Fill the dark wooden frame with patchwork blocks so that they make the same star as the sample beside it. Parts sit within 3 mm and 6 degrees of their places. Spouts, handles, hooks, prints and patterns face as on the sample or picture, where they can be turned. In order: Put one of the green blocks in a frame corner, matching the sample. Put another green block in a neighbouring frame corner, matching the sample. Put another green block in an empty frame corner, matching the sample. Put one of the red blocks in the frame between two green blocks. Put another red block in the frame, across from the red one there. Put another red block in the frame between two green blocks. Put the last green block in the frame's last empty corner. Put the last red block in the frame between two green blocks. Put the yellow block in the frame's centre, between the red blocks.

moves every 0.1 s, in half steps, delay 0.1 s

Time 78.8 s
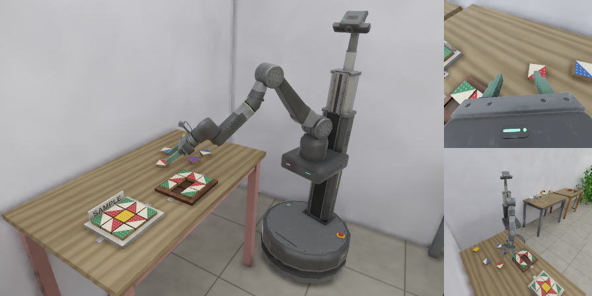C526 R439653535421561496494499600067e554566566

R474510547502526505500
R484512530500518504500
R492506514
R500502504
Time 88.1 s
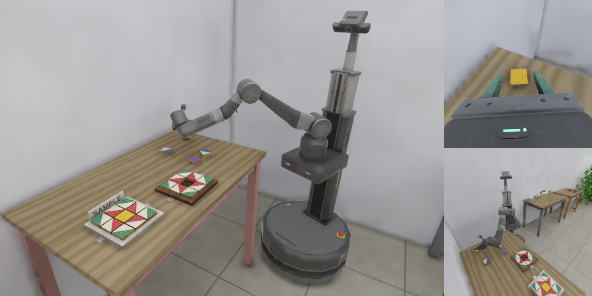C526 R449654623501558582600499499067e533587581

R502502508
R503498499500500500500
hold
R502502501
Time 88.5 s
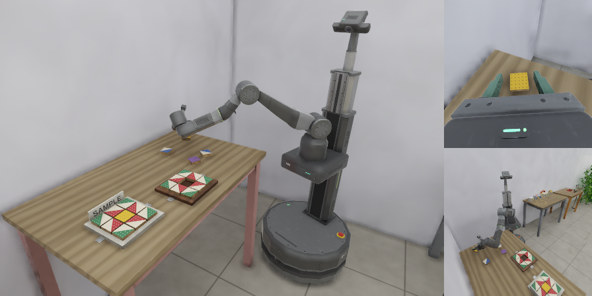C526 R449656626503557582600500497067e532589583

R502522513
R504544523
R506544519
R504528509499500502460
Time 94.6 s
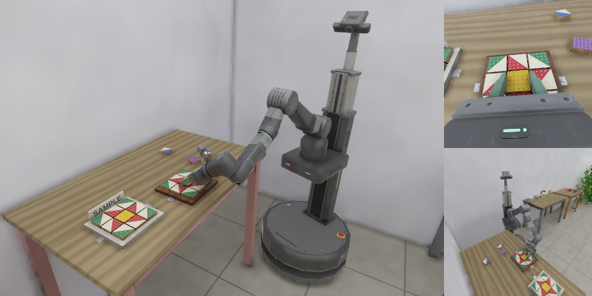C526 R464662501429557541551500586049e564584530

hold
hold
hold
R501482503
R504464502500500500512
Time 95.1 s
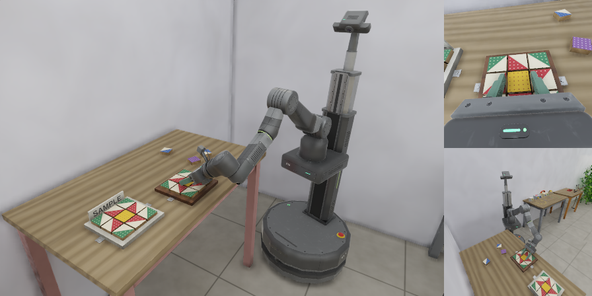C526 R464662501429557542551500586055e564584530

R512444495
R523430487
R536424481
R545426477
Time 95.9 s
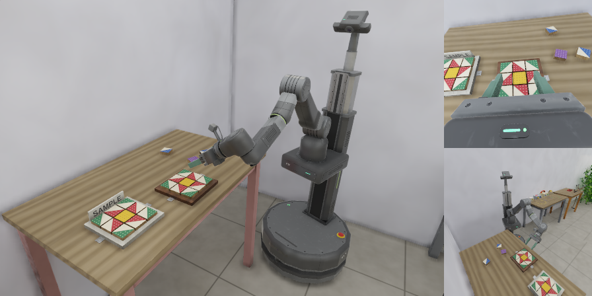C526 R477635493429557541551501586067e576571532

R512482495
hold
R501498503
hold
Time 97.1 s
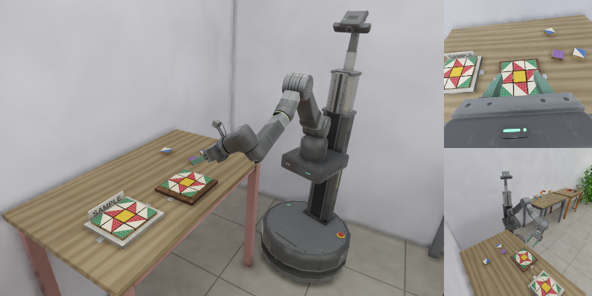C526 R480632492429557542551500586067e578569532

done
